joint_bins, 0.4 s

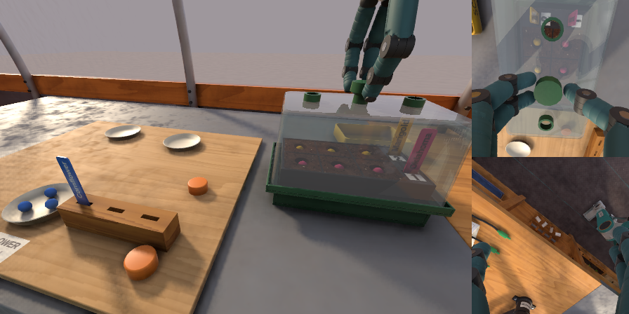R joints -49 68 86 126 -76 109 53, 166 -523 224, 0 0 -100, -71 70 0, 126, tips 0 -75 146, 12 74 147, -12 74 147. L joints 112 30 -75 79 -84 91 -100, 500 -39 163, 1 0 -100, -99 -11 -1, 29, tips 0 23 145, 12 -23 146, -12 -23 146. Torso joints 442. Base. Head 18 29. Camera 191 28 208, 83 27 -48, 31 -95 0

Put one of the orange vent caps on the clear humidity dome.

128 128 128 128 128 128 128 255 128 128 128 128 128 128 128 128 128 128 128 128 128 128 128 128 80 128 130 128 128 126 128 128 127 128 128 128 128 128 128 128
